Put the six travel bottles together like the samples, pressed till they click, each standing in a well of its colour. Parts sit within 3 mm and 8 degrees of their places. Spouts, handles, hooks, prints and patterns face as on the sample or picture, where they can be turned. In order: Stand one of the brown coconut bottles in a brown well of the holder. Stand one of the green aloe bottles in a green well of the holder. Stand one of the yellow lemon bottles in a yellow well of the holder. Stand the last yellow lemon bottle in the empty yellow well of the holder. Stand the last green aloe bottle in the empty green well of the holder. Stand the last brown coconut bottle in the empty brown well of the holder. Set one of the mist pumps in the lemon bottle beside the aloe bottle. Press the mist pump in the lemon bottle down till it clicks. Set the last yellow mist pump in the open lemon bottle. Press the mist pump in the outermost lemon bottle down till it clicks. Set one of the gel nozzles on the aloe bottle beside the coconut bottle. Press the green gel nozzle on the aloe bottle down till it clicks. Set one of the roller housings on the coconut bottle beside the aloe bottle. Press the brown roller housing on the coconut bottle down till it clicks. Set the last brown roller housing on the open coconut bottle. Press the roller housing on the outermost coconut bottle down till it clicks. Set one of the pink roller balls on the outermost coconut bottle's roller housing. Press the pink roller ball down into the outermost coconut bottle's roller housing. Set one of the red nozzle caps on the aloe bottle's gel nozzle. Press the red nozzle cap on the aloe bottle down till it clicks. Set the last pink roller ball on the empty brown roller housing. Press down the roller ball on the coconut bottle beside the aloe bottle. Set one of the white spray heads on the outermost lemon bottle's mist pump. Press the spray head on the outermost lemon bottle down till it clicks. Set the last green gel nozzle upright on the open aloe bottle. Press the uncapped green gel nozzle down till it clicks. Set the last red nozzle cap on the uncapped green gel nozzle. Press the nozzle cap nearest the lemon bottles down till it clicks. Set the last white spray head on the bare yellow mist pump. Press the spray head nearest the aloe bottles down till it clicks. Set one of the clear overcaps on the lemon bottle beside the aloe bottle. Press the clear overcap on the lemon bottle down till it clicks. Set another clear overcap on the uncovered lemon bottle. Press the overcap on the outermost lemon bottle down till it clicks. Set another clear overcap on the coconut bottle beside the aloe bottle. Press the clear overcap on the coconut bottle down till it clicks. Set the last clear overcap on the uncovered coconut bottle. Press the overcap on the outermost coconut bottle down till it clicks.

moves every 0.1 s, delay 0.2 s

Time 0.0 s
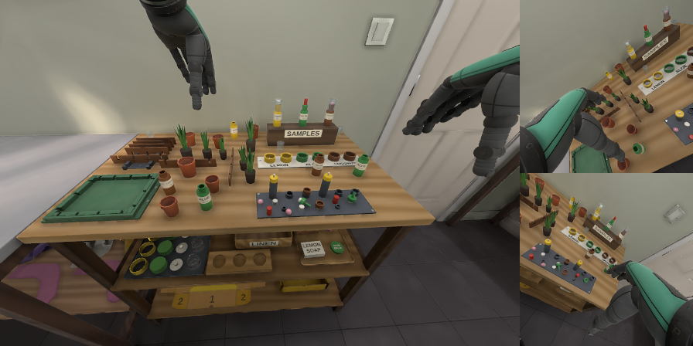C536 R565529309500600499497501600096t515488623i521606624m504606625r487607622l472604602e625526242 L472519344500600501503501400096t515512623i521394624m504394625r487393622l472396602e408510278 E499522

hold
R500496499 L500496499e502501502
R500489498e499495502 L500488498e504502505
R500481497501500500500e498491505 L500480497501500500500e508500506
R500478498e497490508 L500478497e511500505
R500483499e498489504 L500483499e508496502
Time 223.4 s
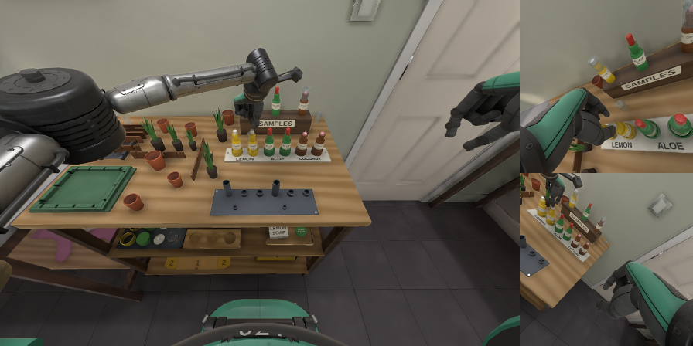C548 R591548317500600499482501598010t515529625i515565625m506543574r490540566l479539559e628540226 L493581381499600500532500405009t515471625i515436626m506456574r490460566l479461559e436530302 E500542

L501500502500519499500
L501500501500520499500
L500500501500520500500
L500499502500519500500
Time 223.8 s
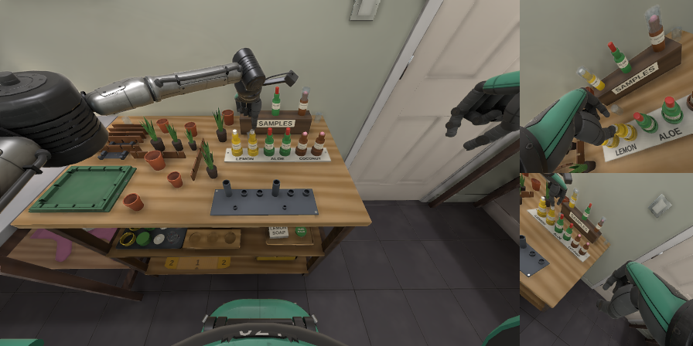C548 R591548317500600499482501598010t515529625i515565625m506543574r490540566l479539559e628540226 L494581382499600500500500400009t515471625i515436626m506456574r490460566l479461559e430531302 E500542

L501499502500519499500
L501500502500519499500e492501498
L500500502500519500500
L500499502500519500500
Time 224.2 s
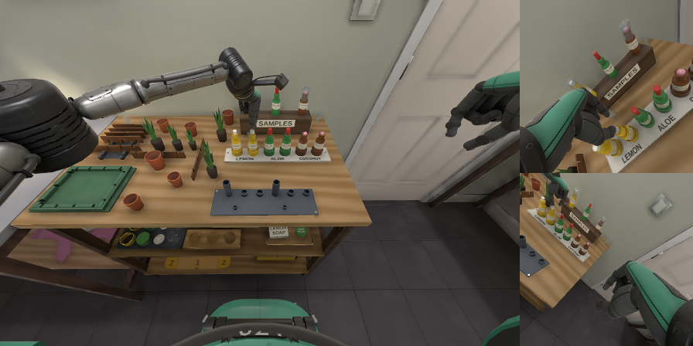C548 R591548317500600499482501598010t515529625i515565625m506543574r490540566l479539559e628540226 L494581383500600500475500403009t515471625i515436626m506456574r490460566l479461559e426532301 E500542

L501500501500520499500
L501501501500520499500
L500503501500518500500
L500502501500511500500
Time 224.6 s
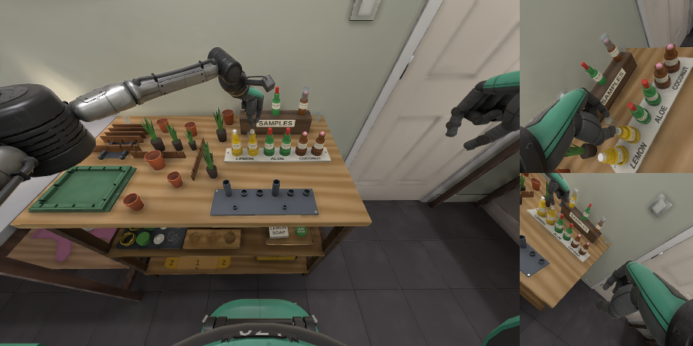C548 R591548317500600499482501598010t515529625i515565625m506543574r490540566l479539559e628540226 L495581383500600500448500414009t515471625i515436626m506456574r490460566l479461559e425535300 E500542

L500501500500504500500
hold
hold
L500502500
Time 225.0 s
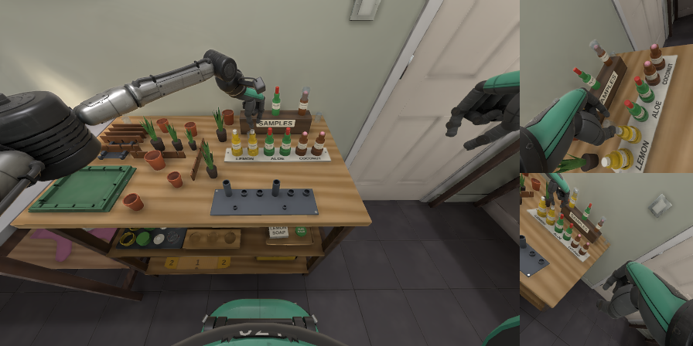C548 R591548317500600499482501598010t515529625i515565625m506543574r490540566l479539559e628540226 L495582384500600500440500420009t515471625i515436626m506456574r490460566l479461559e425536300 E500542

L500506500
L500508499
L499509499
L499512500
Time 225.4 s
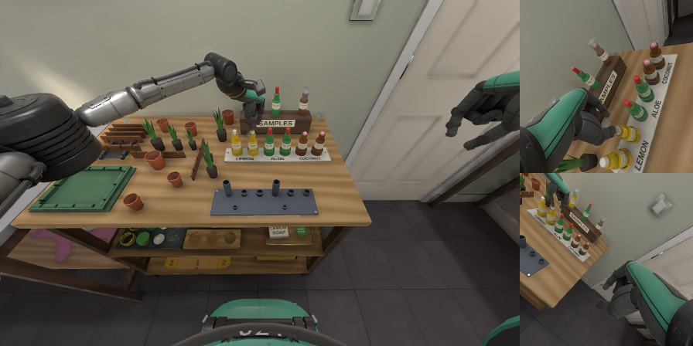C548 R591548317500600499482501598010t515529625i515565625m506543574r490540566l479539559e628540226 L495583384500600500440500420010t515471625i515436626m506456574r490460566l479461559e425537300 E500542

L500515501
L500519501500500500500
L499521501t501500500
L499522502
